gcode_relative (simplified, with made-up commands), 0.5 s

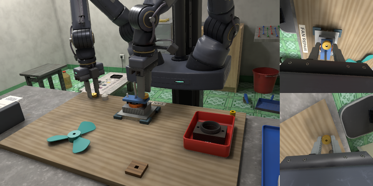R 385 -241 34, 0 0 -100, -94 33 0, 25. L 457 32 106, 0 -8 -100, 100 1 0, 36. Base. Camera 1042 336 386, -80 -44 -40, -44 89 -9

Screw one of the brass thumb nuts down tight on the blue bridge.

T1 G91 G1 X0.0 Y0.0 Z0.0 A0.0 B0.0 C0.0 S13.0
T2 G91 G1 X0.1 Y6.5 Z2.4 A2.2 B4.1 C63.6 S35.8
